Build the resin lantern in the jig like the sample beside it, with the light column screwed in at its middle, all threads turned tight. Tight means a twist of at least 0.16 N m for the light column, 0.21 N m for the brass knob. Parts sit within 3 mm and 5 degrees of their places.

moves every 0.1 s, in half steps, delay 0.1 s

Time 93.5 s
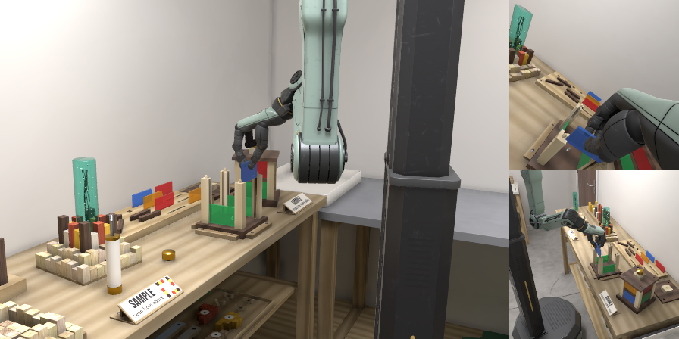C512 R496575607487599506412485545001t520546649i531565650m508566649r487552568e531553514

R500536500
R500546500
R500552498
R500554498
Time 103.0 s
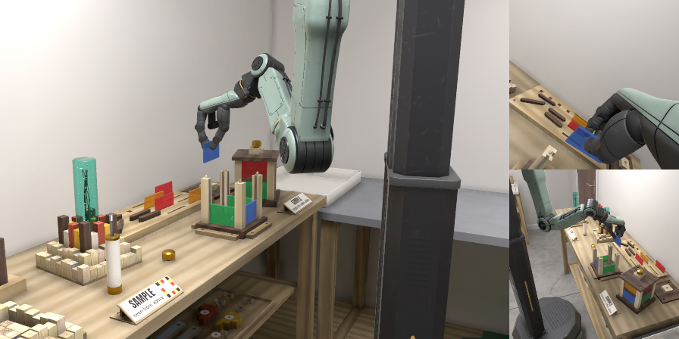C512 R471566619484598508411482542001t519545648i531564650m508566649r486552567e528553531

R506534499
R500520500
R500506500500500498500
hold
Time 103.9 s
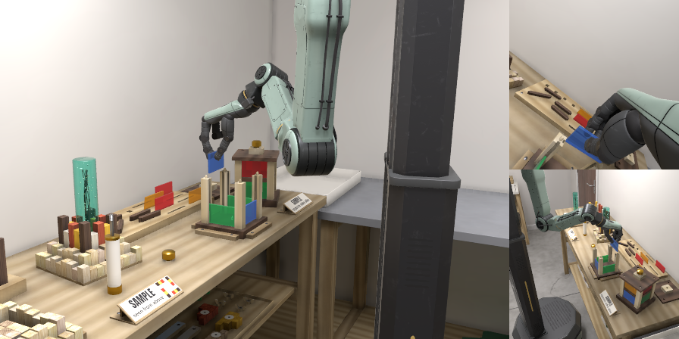C512 R472571619485599508411483542001t519545648i531564650m508566649r486552567e529553529

R500502498500504502500
R500502500500504500500
R500504500500504500500
R500504500500504500500
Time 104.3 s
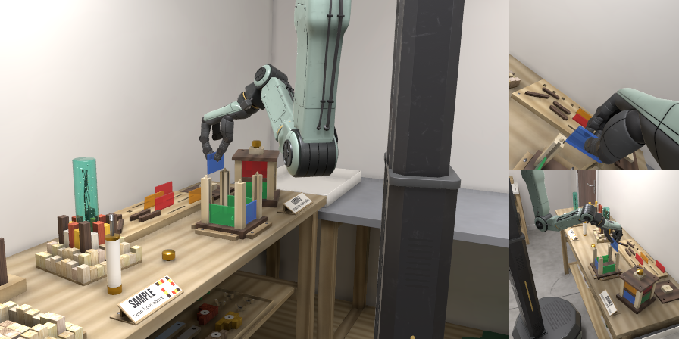C512 R472572618485598508412483545001t519545648i531564650m508566649r486552567e529553527

R500504500500504500500
R500506500
R500510498
R500510500
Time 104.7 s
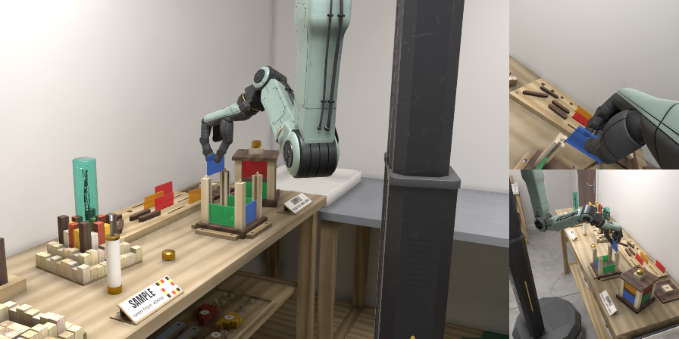C512 R472573618485599508413483547001t519545648i531564650m508566649r486552567e529553526

R500510500
hold
hold
hold
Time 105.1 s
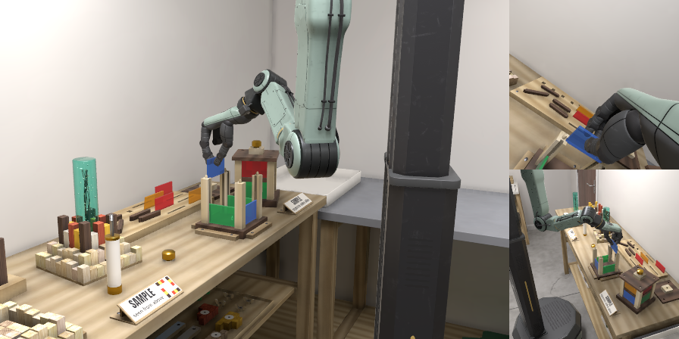C512 R472575618485598508413483547001t519545648i531564650m508566649r486552567e529553525

R500518500
R500538500
R500548500
R500552500
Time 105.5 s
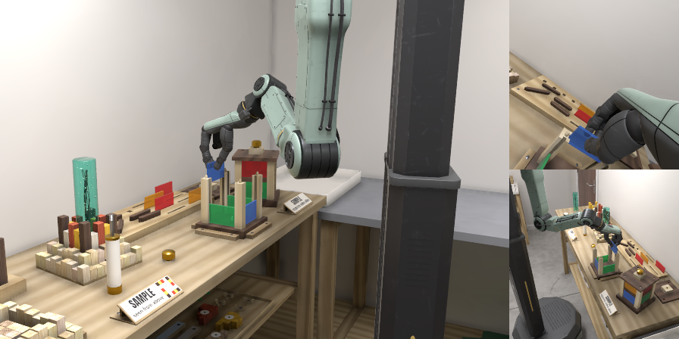C512 R472581618485599508413483547001t519545648i531564650m508566649r486552567e530553524

R500552500
R500552500
R500552500
R500552500
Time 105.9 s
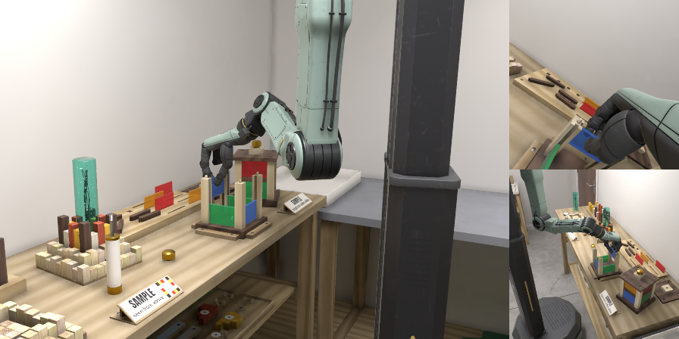C512 R472593619485599508413483547001t519545648i531564650m508566649r486552567e531553521

R500550500
R502546500
R502534500
R500520500
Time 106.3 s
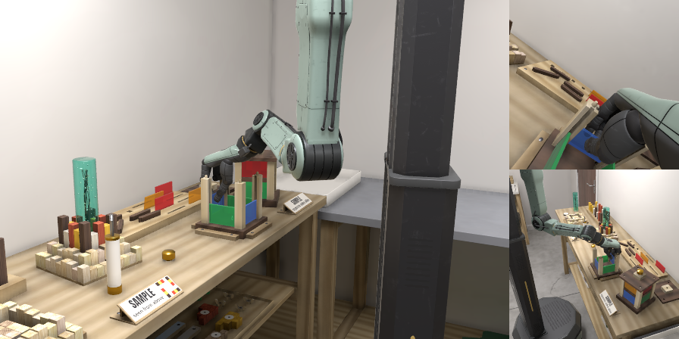C512 R472604619485599508413483547001t519545648i531564650m508566649r486552567e531553521

R500508498
hold
hold
hold
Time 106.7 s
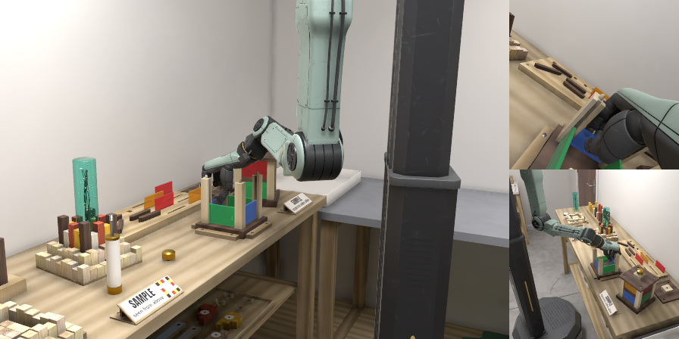C512 R472605618485598508413483547001t519545648i531564650m508566649r486552567e531553520

Rt501513496i499494498m499495498
Rt500505499i500498499m500498499
Rt500499500i500501500m500501500
hold
Ri499501500m500501500
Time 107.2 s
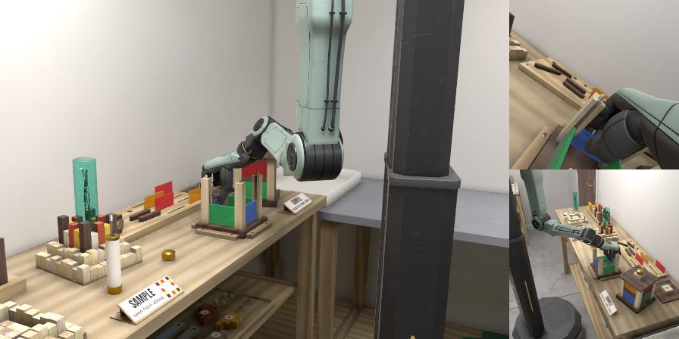C512 R472605618485598508413483547004t519543649i531566650m508567650r486552567e531553520

Rt500500499m500501500
Rt500497500i500503500m500503500
Rt500494500i500507500m500506500r500498503
Ri500507500r501497507
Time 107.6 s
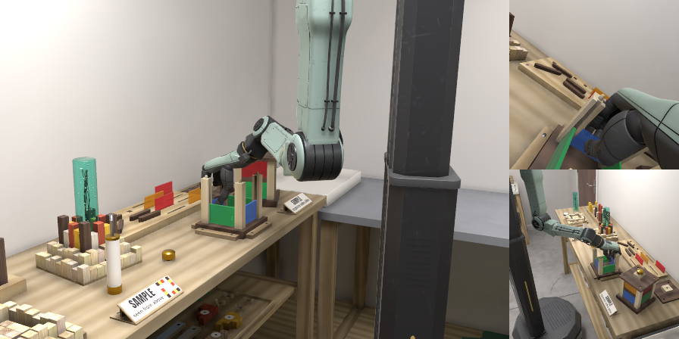C512 R472605618485598508413483547010t519540648i531569650m508570650r486552568e531553520

Rt500498500r501497508
Rr500498507
Rr500500505
Rr500500504
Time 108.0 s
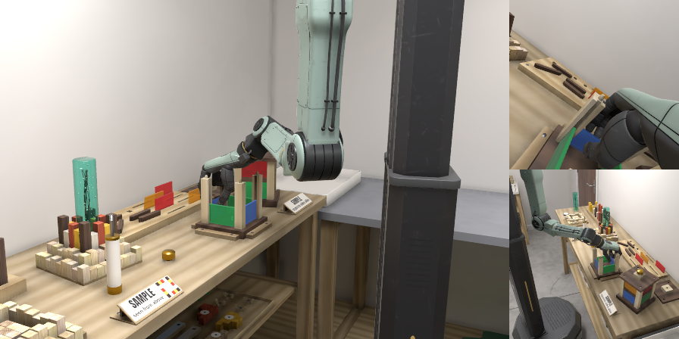C512 R472605618485598508413483547016t519538648i531574650m508574650r486548577e531553520

hold
hold
R500476500t500497500i500504500m500504500
R500452500
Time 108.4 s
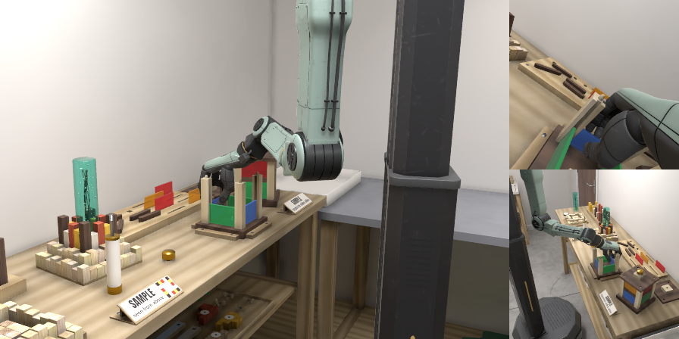C512 R472603618485598509413483547017t519538648i531574650m508574650r487548580e531553520

R500438500i500503500
R500434500
R500432500
R498432500
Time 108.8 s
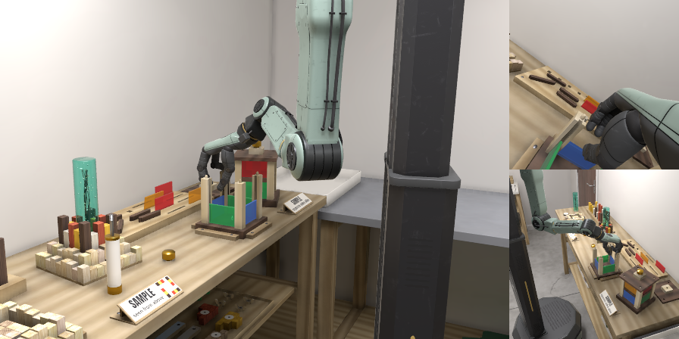C512 R472588618485598509414482547023t519535648i531577650m508577650r487548580e530553522

R494436499
R485444497
R459464493498498498500
R433486485497496497500
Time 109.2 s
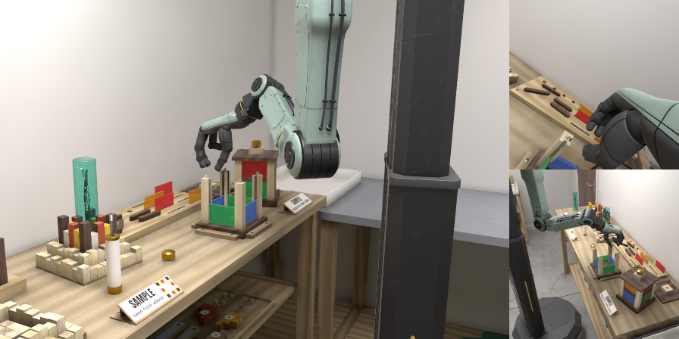C512 R467577618485599508413483547023t519535648i531577650m508577650r487548580e529553526

R414506481497496495500
R403520479497496495500
R400526476497496497500
R400528476497494497500
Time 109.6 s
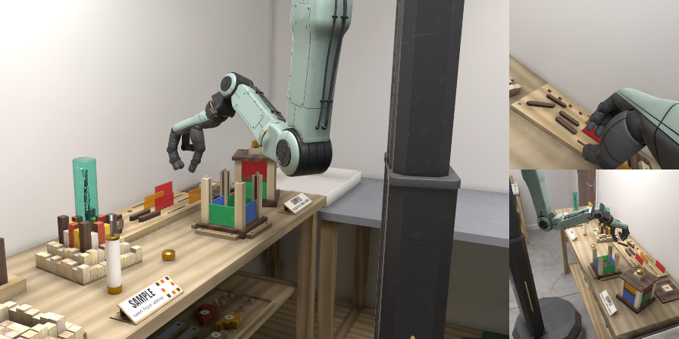C512 R447580613490599505411489544023t519535648i531577650m508577650r487548580e524553530

R401530478497494495500
R401528478499494494500
R401528478499494496500
R401530478497496497500
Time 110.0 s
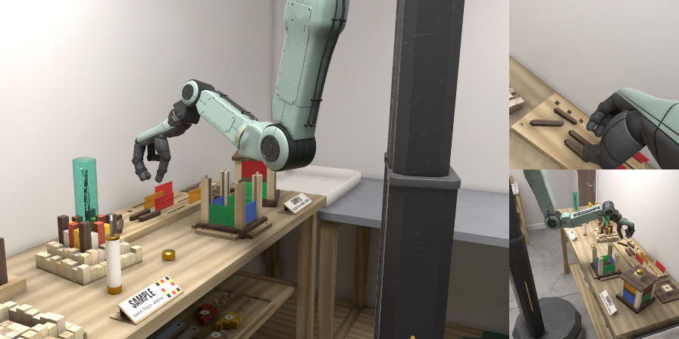C512 R425586607495600503409494540023t519535648i531577650m508577650r487548580e515551537

R402536477497496497500
R407544478497494497500
R425560484499494496500
R446572490500496498500
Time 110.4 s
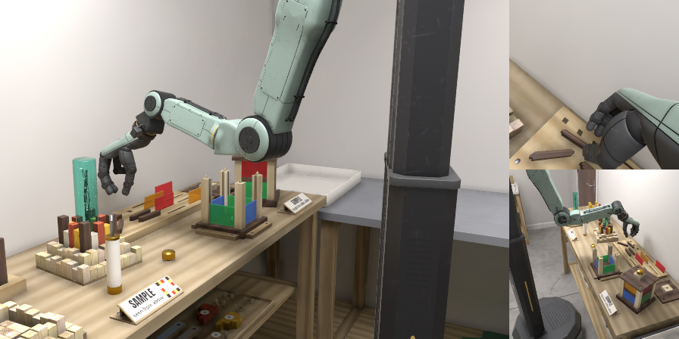C512 R405597602499600501407499537023t519535648i531577650m508577650r487548580e502547542

R472566494
R491550498500500500500
R502528500
hold
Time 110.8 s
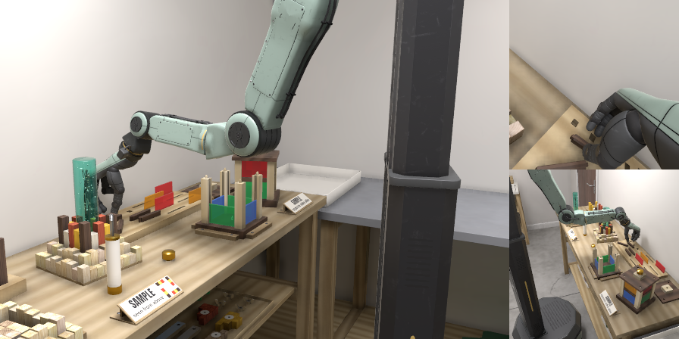C512 R401608601501600500407500536023t519535648i531577650m508577650r487548580e499545543

hold
hold
R498512500
R498524500500498500500
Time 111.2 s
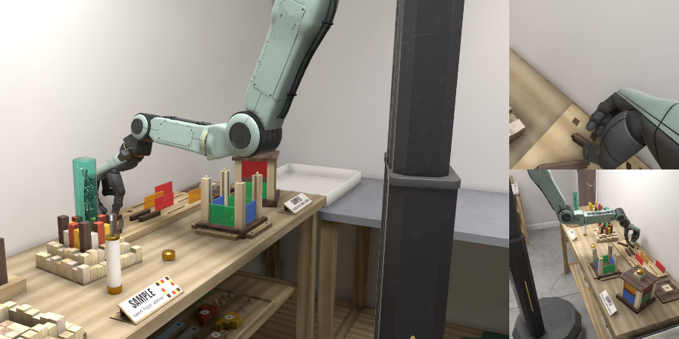C512 R401609601500600500407500536023t519535648i531577650m508577650r487548580e499545543

R500526500
R500522502
R502514500
hold
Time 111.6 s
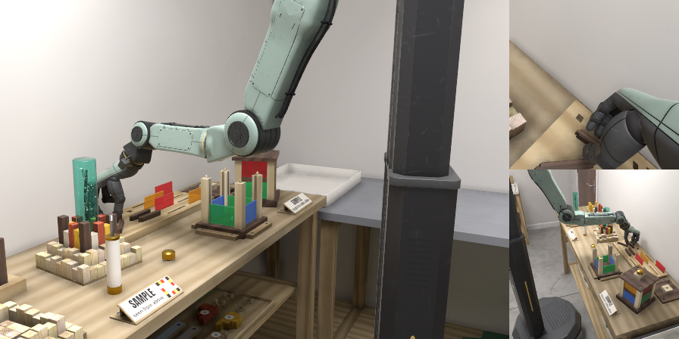C512 R401613602500600500406500535023t519535648i531577650m508577650r487548580e499545544

hold
hold
Rt501503500i500496500m500497500
Rt501505500i500494500m500495500
Rm500495500
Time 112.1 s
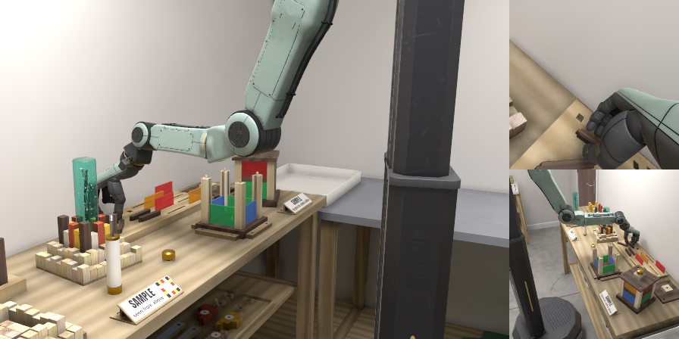C512 R401613602500600500407500535020t519537648i531576650m508576650r487548580e499545544

Rt500504500i500493499m500495500
Rt500503500i500493499m500495500
Rt500503500i500494500m500495500
Rt500499500i500499500m500499500
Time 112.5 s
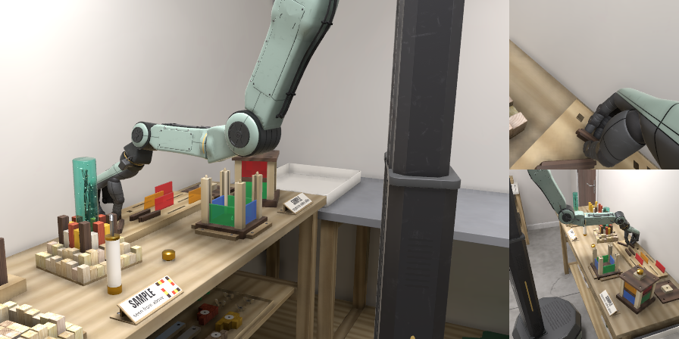C512 R401613601500600500406500535010t520540649i531569650m508570650r487548580e499545544

Rt500507498i499498499m500498498r500500499
R500502500t501514495i498495497m499495496r500500496
Rt502518494i498493497m499493496
R500488500500502500500i499492497r500500496
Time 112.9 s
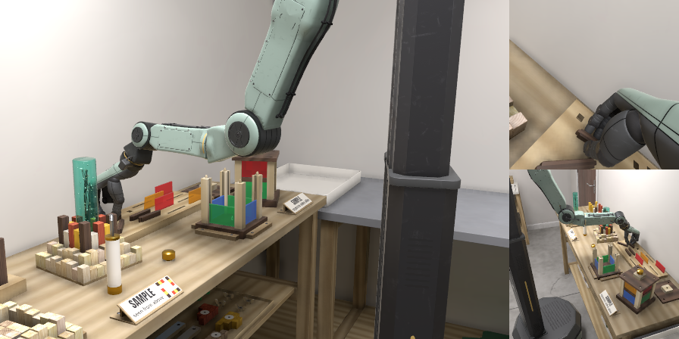C512 R401614601500600500406500535008t519542648i530569650m508570649r487548577e499545544

R500466502500506500500m500492497r500500497
R507440505500516502500r500500497
R520416506500526502500r500500497
R535410508500532500500r500501497
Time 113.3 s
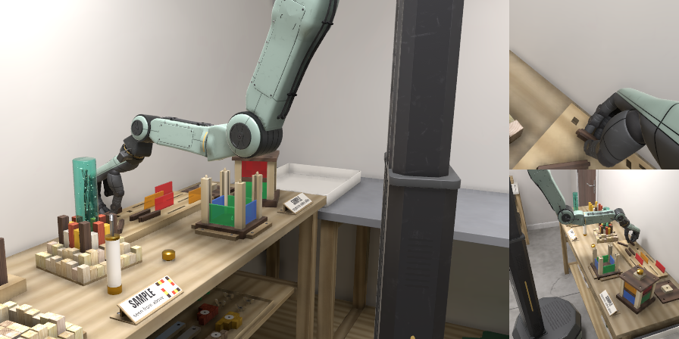C512 R402604602499600500410499544008t520542648i531569650m509569649r487548573e502547541

R553420515500536498500
R564436520500538500500r500501497
R573454524500538500500
R578464525500536498500
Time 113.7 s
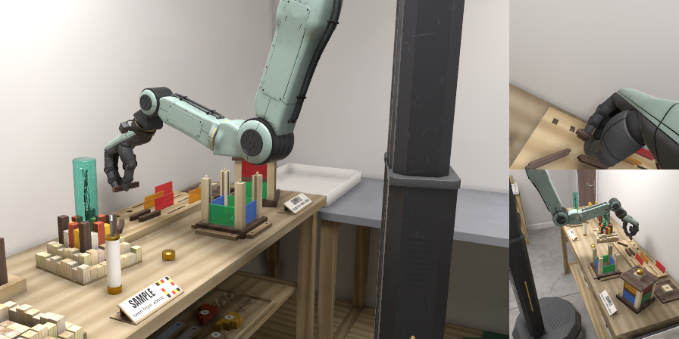C512 R415587606498600501426498567008t520542648i531569650m509569649r487550570e509549537

R577468523500536498500r500501498
R575470522502538498500
R575470522502538498500
R573470522500538498500
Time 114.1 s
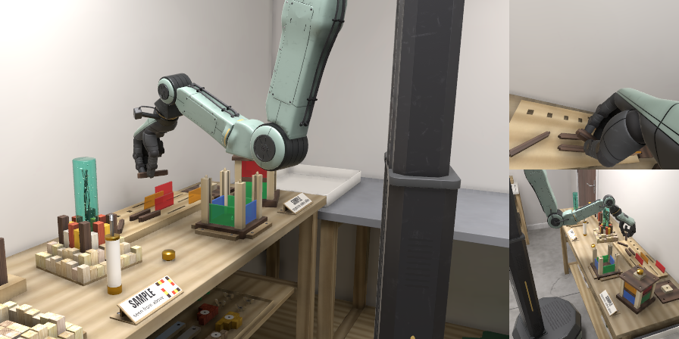C512 R432580611498600501447498585008t520542648i531569650m509569649r487551567e515551533

R573472524500538498500
R573470524502536498500
R573470522502538498500
R573470522502538498500
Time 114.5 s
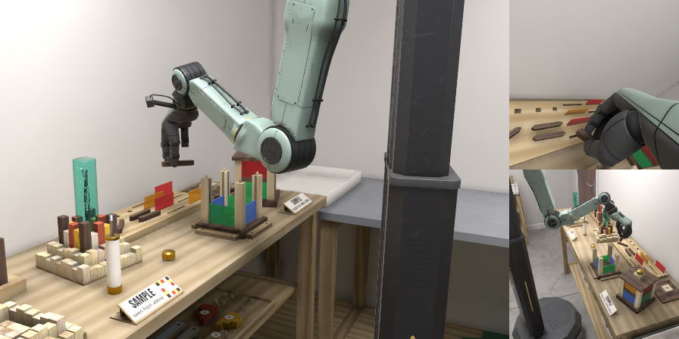C512 R448573616499600502474498596008t520542648i531569650m509569649r487551567e518552532

R575470524502538498500
R575470524500538498500
R578470525500536498500
R580470527502536498500
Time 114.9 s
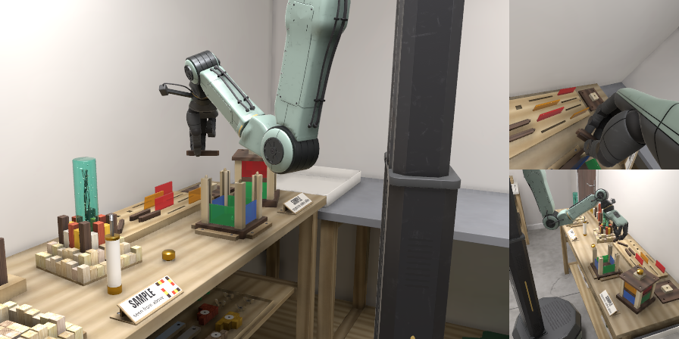C512 R465567621499600502503498600008t520542648i531569650m509569649r487551567e519552533

R584476526502538498500
R579496523500534498500
R566524520500530498500
R546550514500528498500
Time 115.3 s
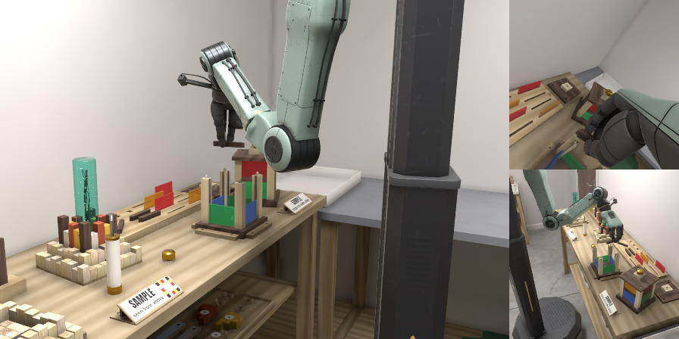C512 R482564627500600503529497596008t520542648i531569650m509569649r487551567e521552534

R525566509502524498500
R511564504502518498500
R502548502
R500528500
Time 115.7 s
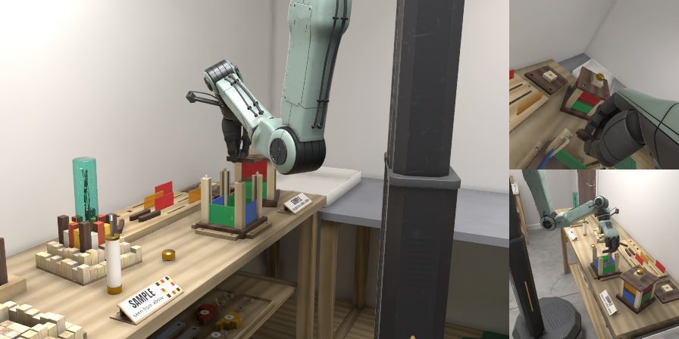C512 R488577628501600503544497590008t520542648i531569650m509569649r487551567e523552531

R500510500
hold
R500500500
hold
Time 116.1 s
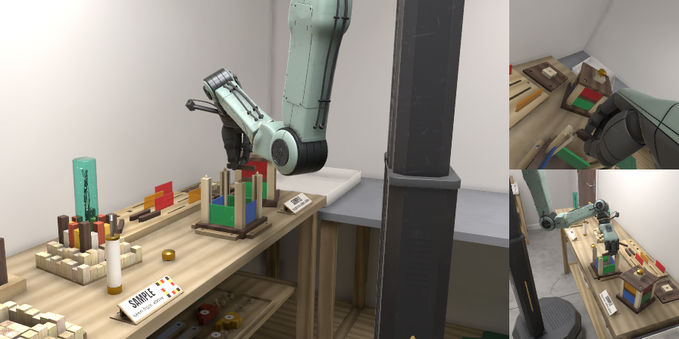C512 R488580628502600503544497590008t520542648i531569650m509569649r487551567e523553531

R500502500500502500500
R500506500500504500500
R500508500
R500510500500502500500
R500512498
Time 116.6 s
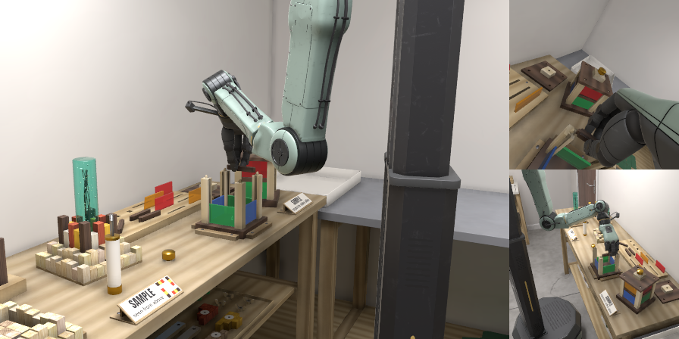C512 R488581628502600503546497589008t520542648i531569650m509569649r487551567e523553530

R500512498
R500510500
hold
hold
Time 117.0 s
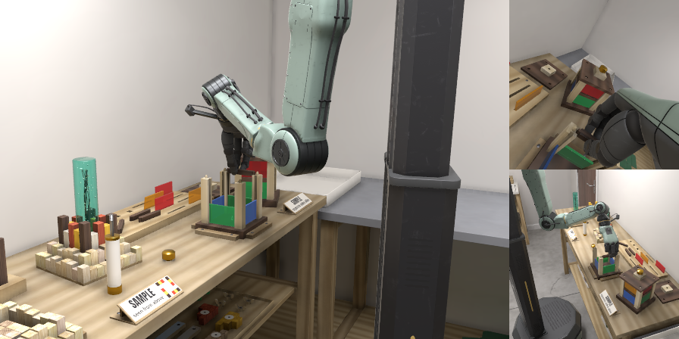C512 R487584628502600503546497589008t520542648i531569650m509569649r487551567e523553530

hold
R500516498
R500534498
R500544500500500502500
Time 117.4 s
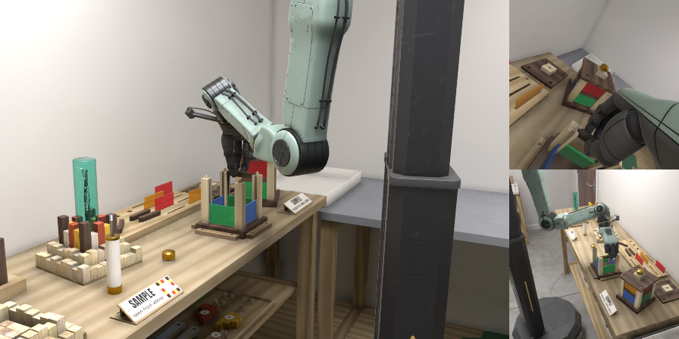C512 R487587628502600503546497589008t520542648i531569650m509569649r487551567e524553529

R500546500
R502544500
R500540500
R500530500
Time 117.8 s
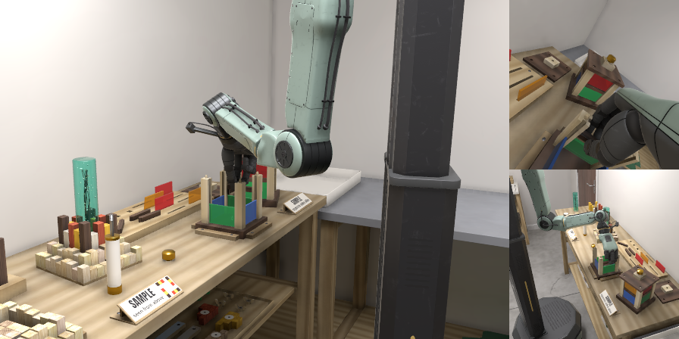C512 R487597628501600503546497589008t520542648i531569650m509569649r487551567e525553527

R500520500
hold
hold
Rt503515495i498491497r500501500
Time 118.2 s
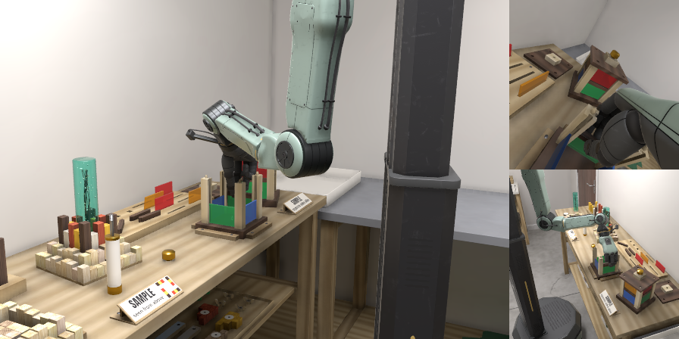C512 R487600628501600503546497589008t520542648i531569650m509569649r487551567e526553527

R500500500
Rt502512497i498493498m499494498
Rt500504499i500498499m500498499
Rt499500500i501500500m500501500r500499500
Rt500500499i500501500
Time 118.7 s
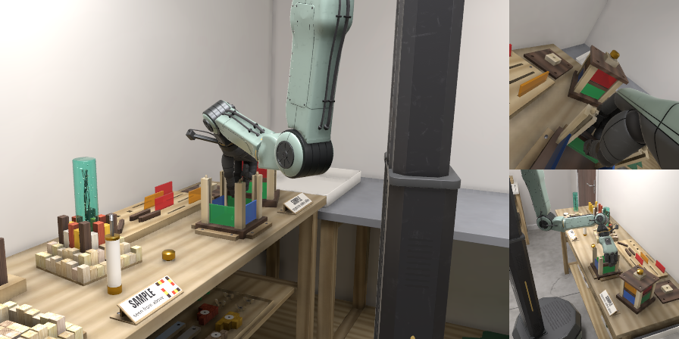C512 R487600628501600503546497589009t520541648i531569650m509570650r487552567e526553527

Rt500499500i500501500m500501500
Ri500501500m500501500
Rt500497500i500503500m500503500
Rt500495500i500506500m500506500r500499504
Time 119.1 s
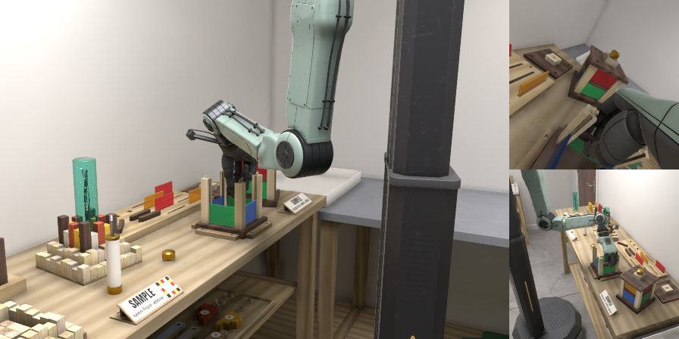C512 R487600628501600503546497589012t520540648i531571650m509571650r487551567e526553527

Rr500499506
Rt500498500r500497508
Rr500499507
Ri499501500r500499506
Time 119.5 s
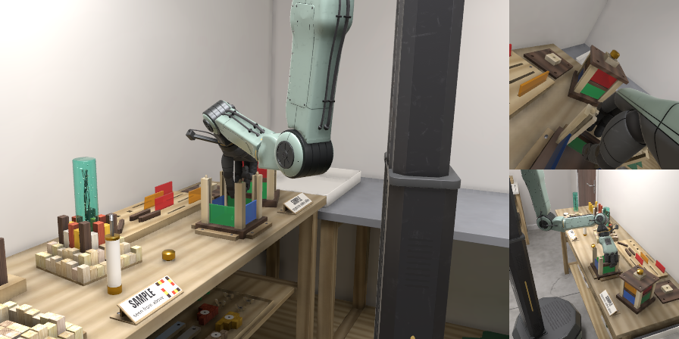C512 R487600628501600503546497589022t520535648i531576650m509577650r487548575e526553527

Rt500500501
Rr500500502
hold
R500496500t500502500i500498500m499498500
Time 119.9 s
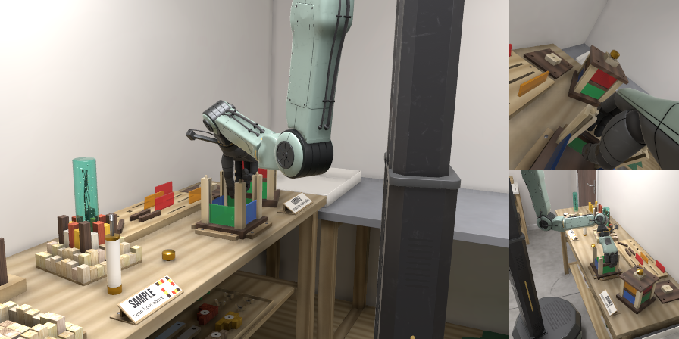C512 R487600628501600503546497589023t520535649i530577650m509577650r487548579e526553527

R500476500t500504499m499499500
R500454500t500508498i500496499m499497499r500501498
R500440500t500501500i500499500m500499500r500500501
R500434500t500498500r500500501
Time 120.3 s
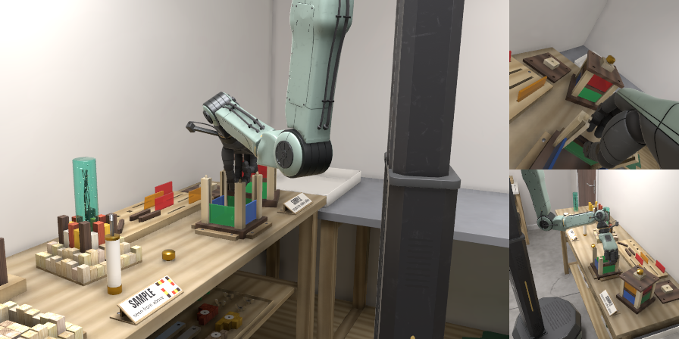C512 R487591628501600503546497589014t520541648i530574649m508575649r487549578e525553528

R500430500500498498500t500496501
R498428500498492498500
R487426499498480500500
R472426496500470500500
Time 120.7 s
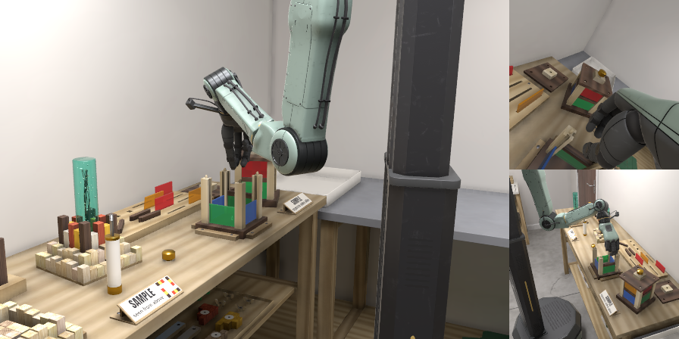C512 R486575628501600503539497592019t520537649i530575650m508575650r487548580e523552531

R455444494500468500500
R439472491498468500500
R430498491498466500500
R428514492498464500500
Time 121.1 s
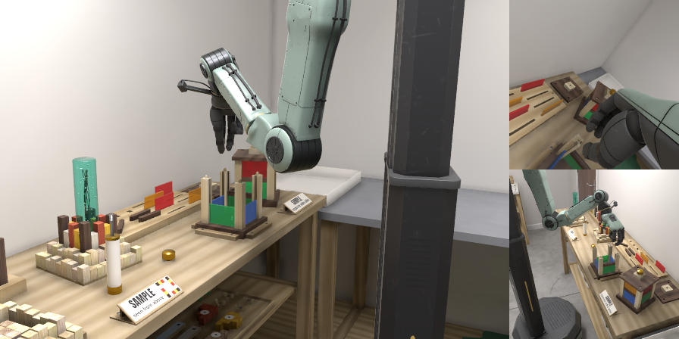C512 R474567626500600502514498599019t520537649i530575650m508575650r487548580e520552534

R430522491498464500500
R434524490500464502500
R436526490500464502500
R437526492498464502500
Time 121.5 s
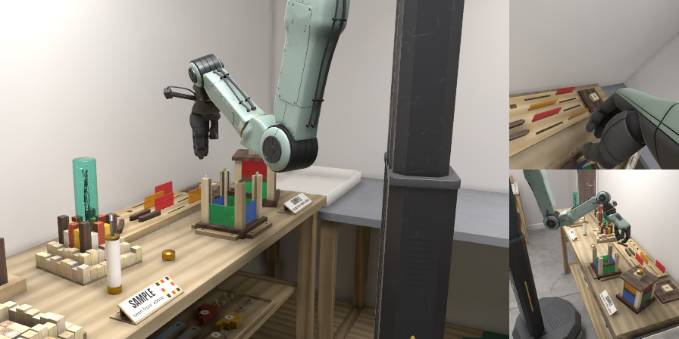C512 R459572624500600502486498599019t520537649i530575650m508575650r487548580e518551534

R435524492498462502500
R435524492500462502500
R437524492500464502500
R439526491498466500500
